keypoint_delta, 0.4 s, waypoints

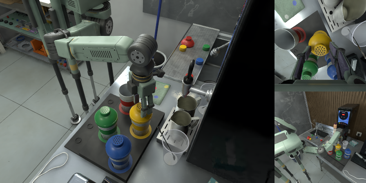R 15 585 474, 0 100 1, 53 1 -85, 56. Base. Camera 1578, 0 73 68, 100 0 0

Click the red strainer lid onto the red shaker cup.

R501488501497501503502501496 B500500500
